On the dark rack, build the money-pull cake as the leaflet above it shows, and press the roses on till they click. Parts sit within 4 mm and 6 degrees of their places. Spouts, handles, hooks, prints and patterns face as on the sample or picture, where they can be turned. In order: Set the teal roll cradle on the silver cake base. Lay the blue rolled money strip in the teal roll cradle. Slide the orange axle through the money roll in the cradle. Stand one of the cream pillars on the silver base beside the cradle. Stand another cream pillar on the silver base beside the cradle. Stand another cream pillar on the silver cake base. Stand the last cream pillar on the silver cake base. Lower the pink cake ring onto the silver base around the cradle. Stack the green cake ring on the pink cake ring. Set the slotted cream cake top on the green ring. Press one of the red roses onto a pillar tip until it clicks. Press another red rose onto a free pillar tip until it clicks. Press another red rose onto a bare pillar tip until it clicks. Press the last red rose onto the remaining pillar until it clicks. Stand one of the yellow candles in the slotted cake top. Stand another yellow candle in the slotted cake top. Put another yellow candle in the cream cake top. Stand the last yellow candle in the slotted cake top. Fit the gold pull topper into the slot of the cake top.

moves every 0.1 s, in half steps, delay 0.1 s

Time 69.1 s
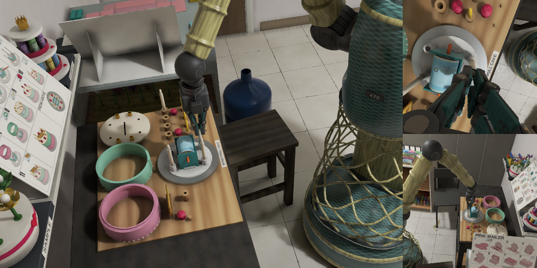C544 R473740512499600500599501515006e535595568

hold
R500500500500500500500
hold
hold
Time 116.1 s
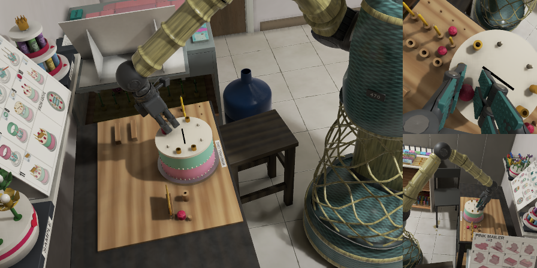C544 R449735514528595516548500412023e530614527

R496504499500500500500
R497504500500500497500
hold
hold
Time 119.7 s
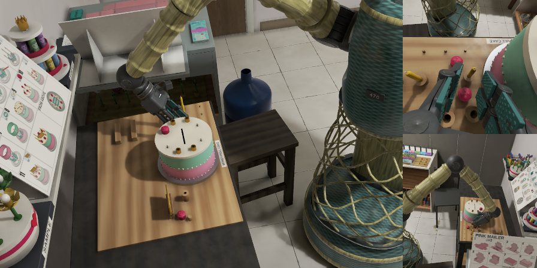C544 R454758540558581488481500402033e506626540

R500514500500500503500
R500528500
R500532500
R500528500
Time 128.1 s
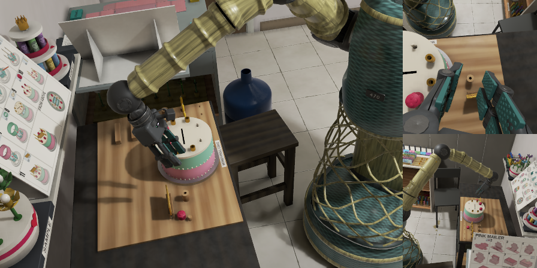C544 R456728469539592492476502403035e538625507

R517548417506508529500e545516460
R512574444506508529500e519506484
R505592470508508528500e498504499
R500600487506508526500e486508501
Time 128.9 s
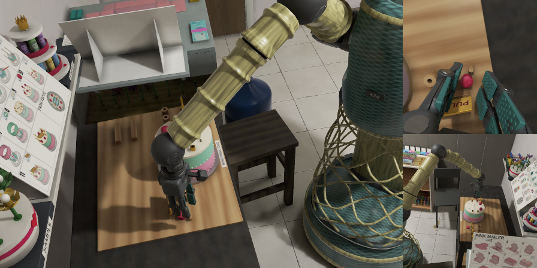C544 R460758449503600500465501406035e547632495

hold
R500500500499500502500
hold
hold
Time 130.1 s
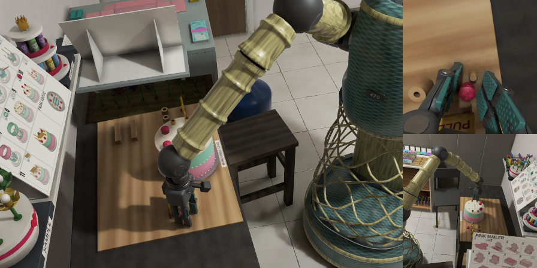C544 R460768450500600500465500406035e544636494

hold
hold
hold
hold
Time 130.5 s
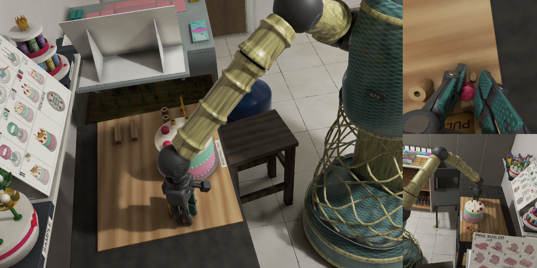C544 R460768450500600500465500406024e544636494

hold
R500492500
R500482500
R500466500
R500452500500502500500
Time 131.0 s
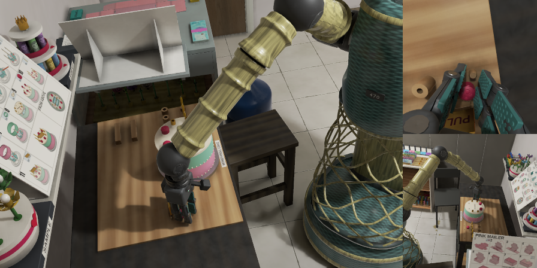C544 R459765450500600500465500407024e544635494

R500430500500506500500
R502412501500508500500e519458527
R503404503500510500500e513450537
R503404508501514498500e520452535
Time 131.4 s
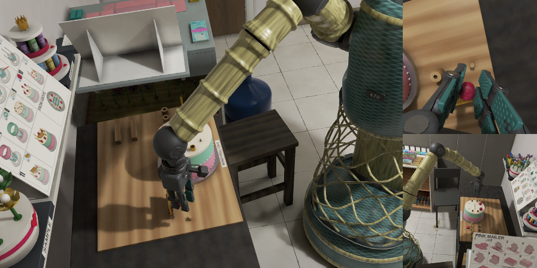C544 R459749450500600500460500408024e548628498

R510416528501516498500e532456530
R521430550500514500500e542452534
R528454572500514500500e538448541
R532476586501514498500e520444560
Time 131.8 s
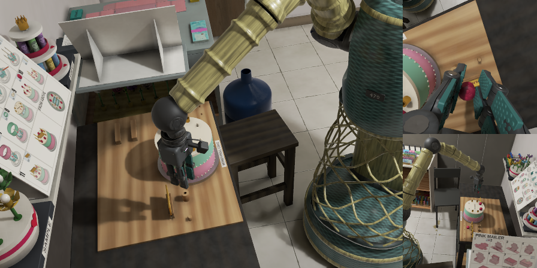C544 R463732457500600499450499413024e555617506

R533494590501512498500e516448561
R535500591501512498500
R536498592500512500500
R536498590500512500500
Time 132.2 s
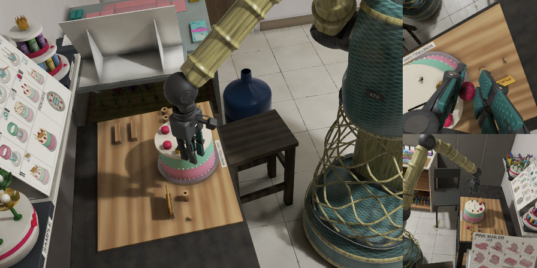C544 R470730477500600499442500418024e560606518

R533502587501512498500
R528506577501510498500
R518512547503508500500
R509516521
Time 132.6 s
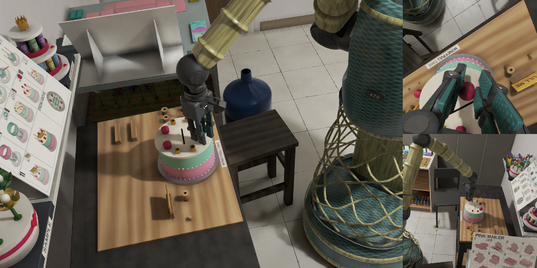C544 R477731495500600499436499423024e566599527

R502514504
R500506500500500500500
hold
hold
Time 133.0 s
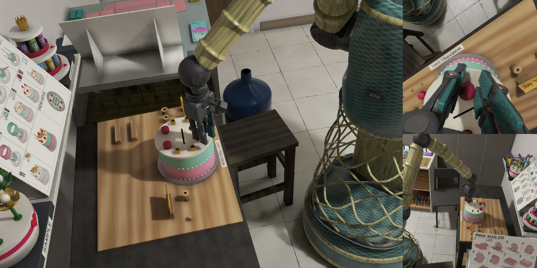C544 R477733496500600500435500424024e566599526

hold
hold
hold
R501502498
R500508497
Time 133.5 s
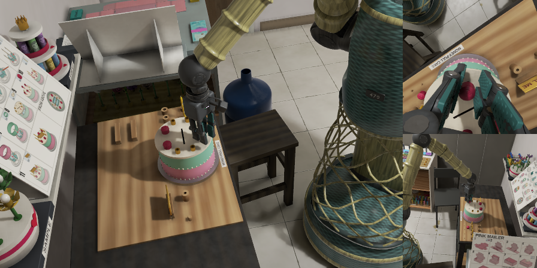C544 R477733496500600500435500424024e565599527

R498510499
R500510500
R502510501
R500510500
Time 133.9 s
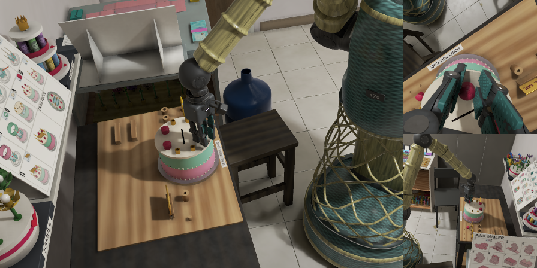C544 R477736496500600500435500424024e564600526

R500510500
R500510500
R500510500
R501514498
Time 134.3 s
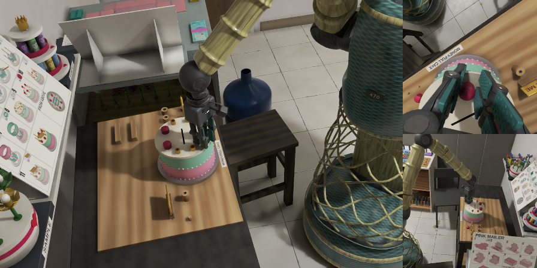C544 R477738496500600500435500424024e563600525

R501518498
R500522500
R502526501
R502532501
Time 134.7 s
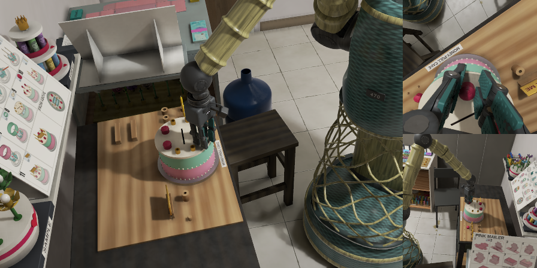C544 R477738496499600500435499424024e563601524

R502534501
R502540501
R496504499500500500500
R498502499498500496500
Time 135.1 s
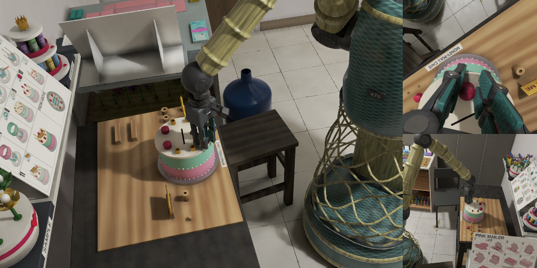C544 R477738496498600501435499424024e564601524

hold
hold
hold
hold
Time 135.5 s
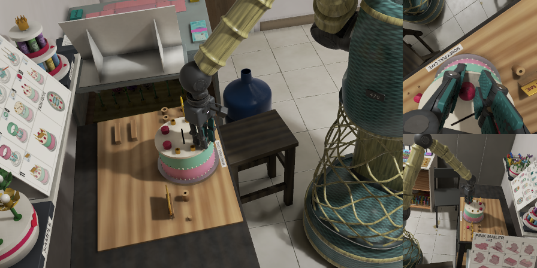C544 R477738496500600500435500424024e563601525

R502502501498500499510
R502500501498500499509
hold
hold
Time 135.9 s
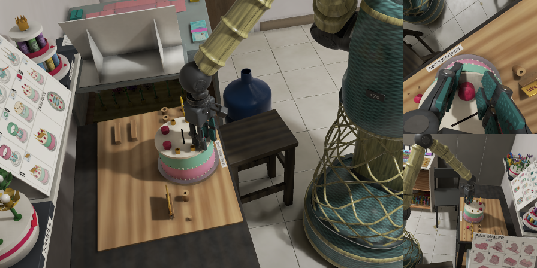C544 R477738496500600500435500424033e563601525

hold
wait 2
R500492500
R500484500
R501474498
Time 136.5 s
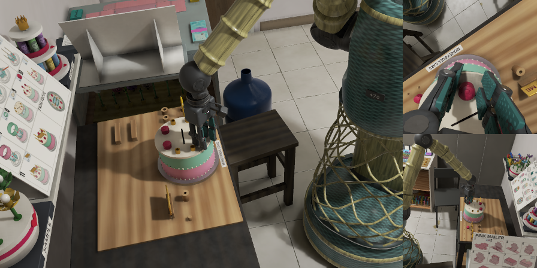C544 R477737496500600500435500424033e563600525

R500466506500500500497
R497466540500494500500
R494474577500490500500
R490484597498488499500
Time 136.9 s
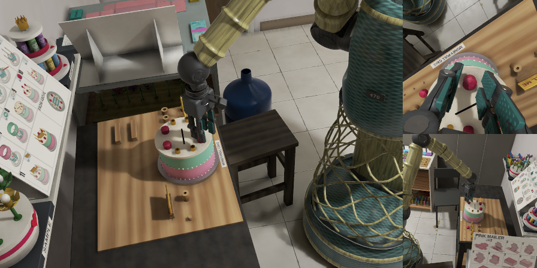C544 R477731499500600500436500423033e566597530

R490494600501486498500
R490504597501484498500
R491514593500484500500
R491536587502484501500
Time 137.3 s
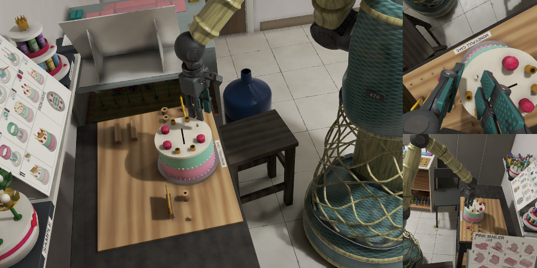C544 R475729521501600499444499417030e561591545

R492560573503484500500
R494580553503486500500
R496590539500486500500
R498590530500486500500
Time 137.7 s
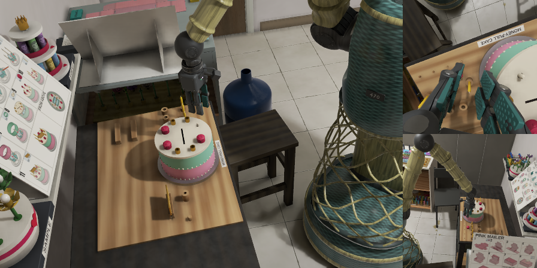C544 R473741537501600499455500411030e549592554

R498584527502488501500
R500562518502490501500
R501536511500494500500
R502514507
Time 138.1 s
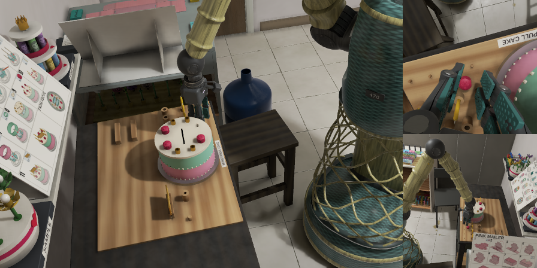C544 R472759543501600499463500407030e534598556

hold
R501500498
hold
R500502500
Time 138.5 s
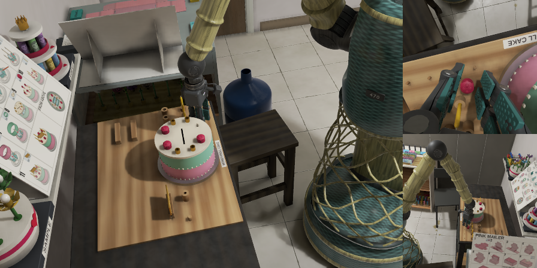C544 R472761543501600499464500407030e532599557

R500514500502498501500
R500528497
R500534497
R500528500
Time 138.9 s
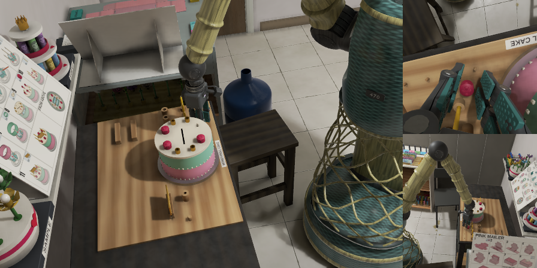C544 R472764543501600500465500406030e529601555

R502514501
hold
hold
R500500500502500501483
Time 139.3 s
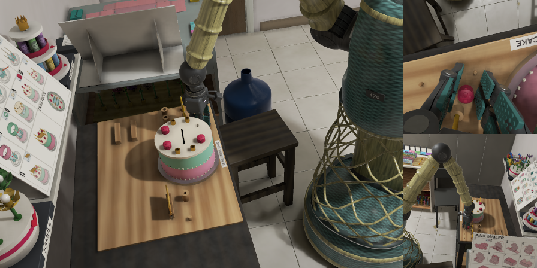C544 R472768543501600500465500406030e526603555

hold
hold
hold
hold
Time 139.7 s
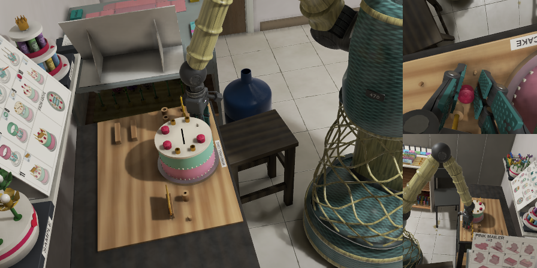C544 R472768543500600500465501406023e526603554

hold
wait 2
R500492500
R500482500
R503466500
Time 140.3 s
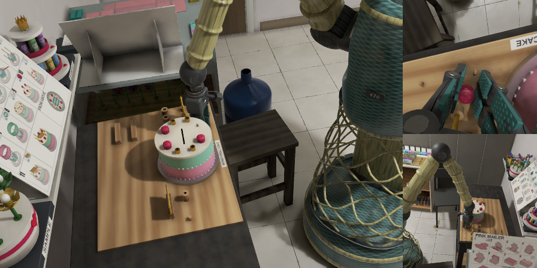C544 R472768543500600500465500406023e527603554

R503450497
R504426490
R503404481
R504394477
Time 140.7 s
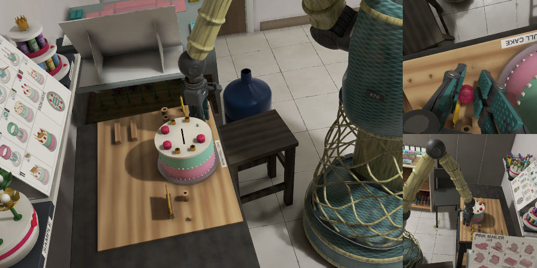C544 R472757542500600500465500406023e536597555

R506396471
R508414451
R510436427
R513472408
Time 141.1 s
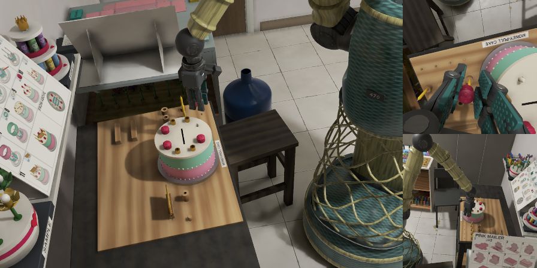C544 R474735535500600500465500406023e555590555

R516502405
R512516425
R507514453
R503508479
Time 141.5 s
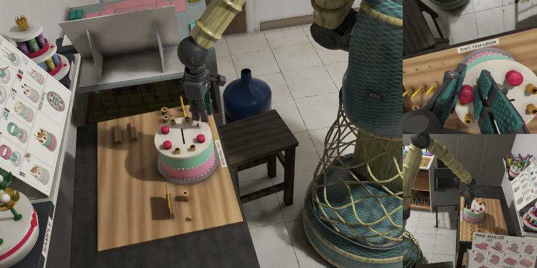C544 R476732517500600501465501406023e560592544

R502504494
hold
hold
hold
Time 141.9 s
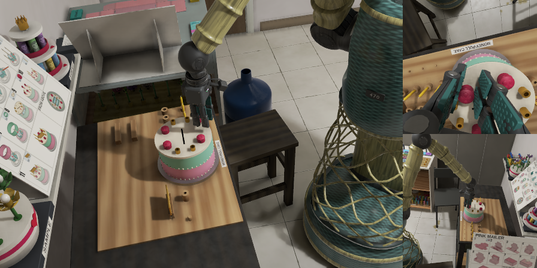C544 R477734514500600500465500406023e559593543

R500502500
R499506502497500500500
R500510500
R500510500
R498510499
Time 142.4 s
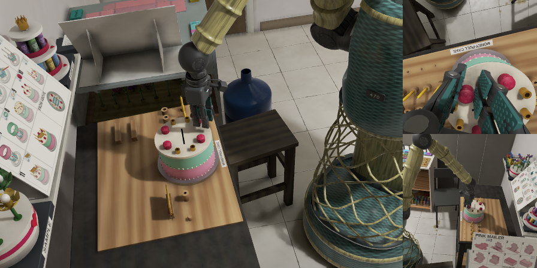C544 R477735514500600499465499406023e558593544

R501510498
R500510500
R500510500
R500512500
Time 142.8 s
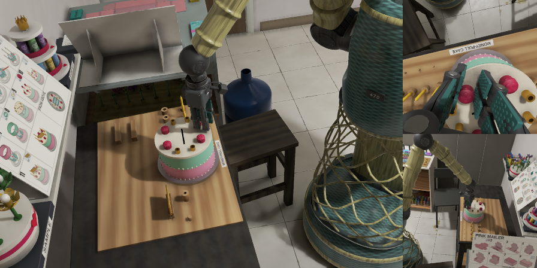C544 R477737514500600499465499406023e556594543

R503512500
R503516500
R500520500
R500524500
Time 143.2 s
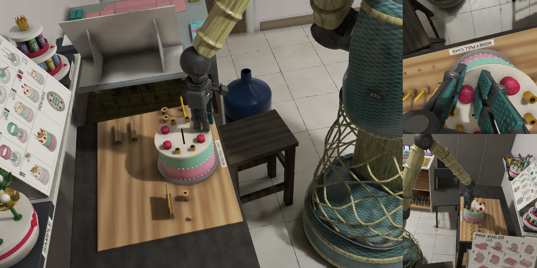C544 R477738514499600499465499406023e556594542

R502530501
R502534501
R502538501
R496504499500500500500
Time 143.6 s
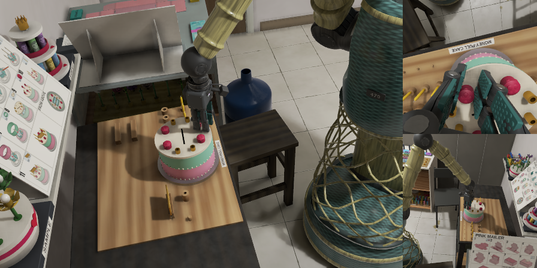C544 R477738514498600500465499406023e556594542

R498502499498500496500
R500504500498500496500
hold
R501504498
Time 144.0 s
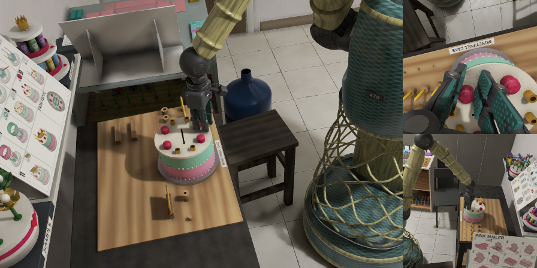C544 R476738514499600500464499407023e557594542

hold
R500504500500500497510
R503502500
R503498500
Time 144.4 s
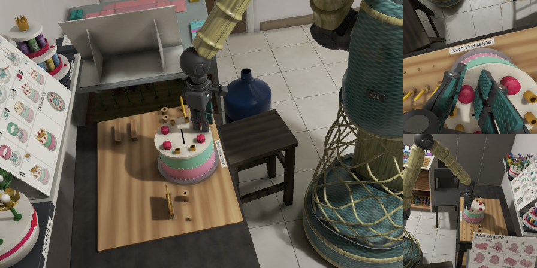C544 R476738514499600500465500407029e556594542

R503496500498500499500
hold
hold
hold
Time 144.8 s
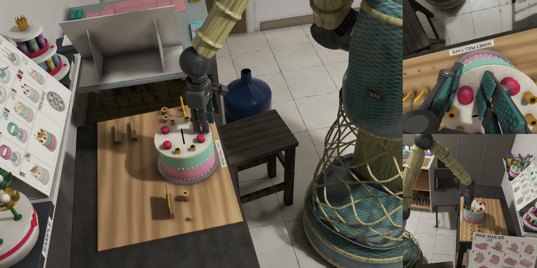C544 R477738514500600499465499407033e556594543

R500492500
R500484500
R500472500
R499462507500502500490
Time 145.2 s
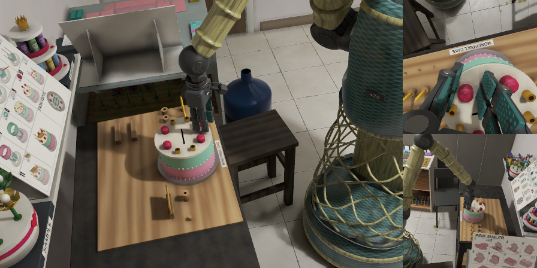C544 R477737514500600499465499406033e557593543

R487464539500518500500
R473476577500534500500
R466486597500540500500
R462492602500542500500
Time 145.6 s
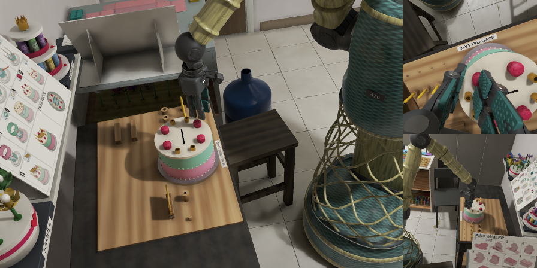C544 R474730522500600499452499412023e560591547

R463494603500544500500
R465500602500544500500
R465508602501544498500
R466520600501546498500
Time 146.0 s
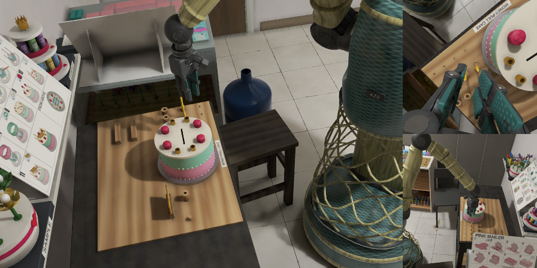C544 R465729545500600498427499432023e556591552

R467538593502548501500
R469556584502546501500
R474570570501544498500
R480574557501540498500
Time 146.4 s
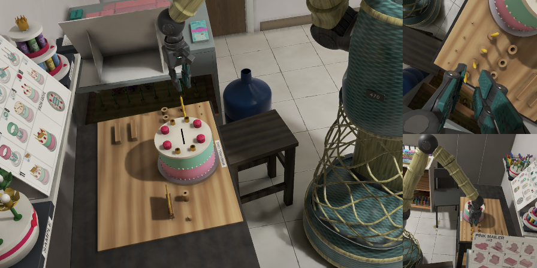C544 R458736565500600498408499461023e544594554

R487558539502528501500
R493536523502518501500
R499514510
R500504503502502501500
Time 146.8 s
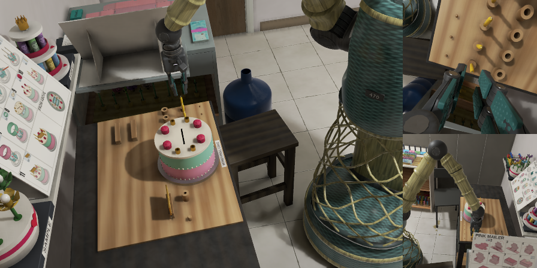C544 R455749575501600498401501483023e531600554

hold
hold
R501510498
R500522500
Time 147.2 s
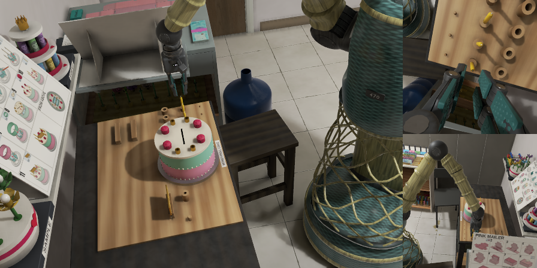C544 R455750575500600498401500484023e531601554

R500534500502500501500
R500540500
R500532500
R500520500
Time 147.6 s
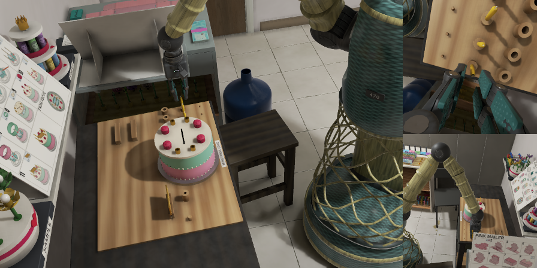C544 R455757575500600499401500484023e526604554

R503510500
hold
hold
R500498500500500500477
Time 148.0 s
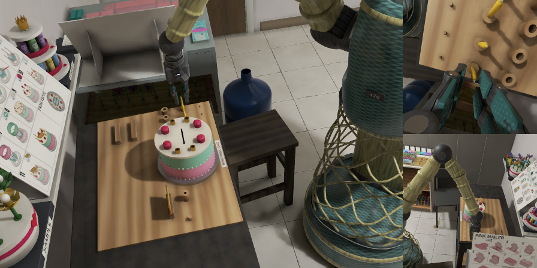C544 R455760575500600499401500484023e524605555

hold
hold
hold
hold
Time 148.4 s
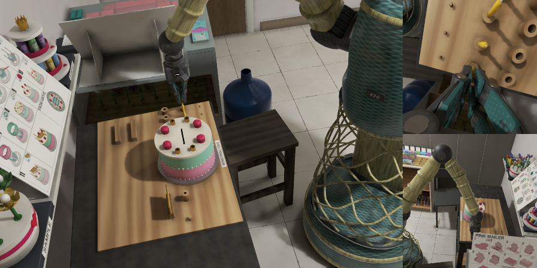C544 R455760575500600499401500484006e524605555

hold
R500494500
R500486500
R501472498
R501460496
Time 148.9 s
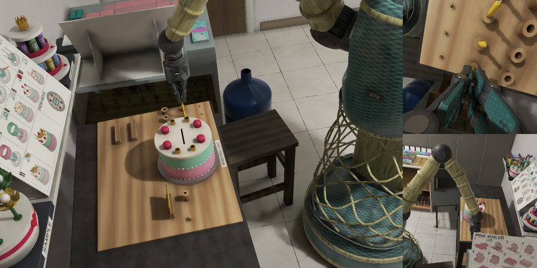C544 R454758575500600499401500484006e525604555

R501436477
R503416457
R505406446
R503406442
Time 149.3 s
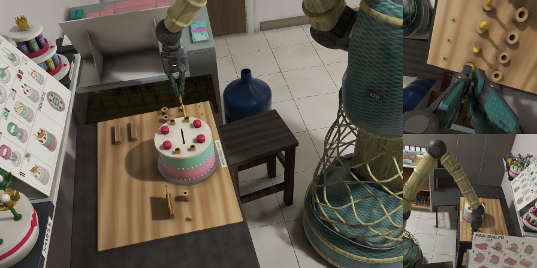C544 R454745571500600499401500484006e536600550

R501414435
R502426425
R502444409
R503462399
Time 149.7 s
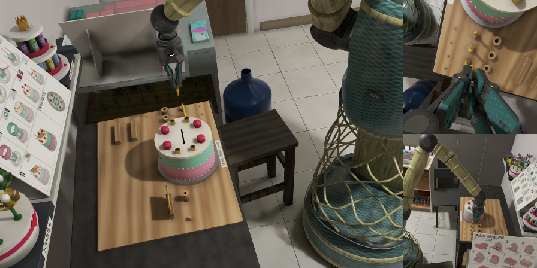C544 R455726556500600499401500484006e551597540

R502482393
R501494392
R502500391
R502502391
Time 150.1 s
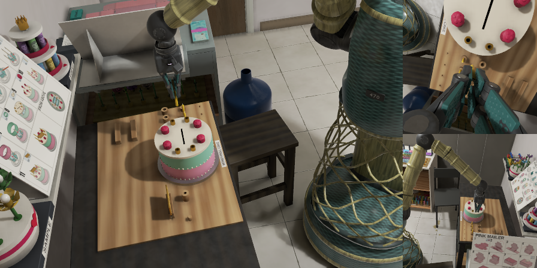C544 R455721533500600500401500484006e559600528

R502504391
R502508391
R502510393
R503512402e492512485
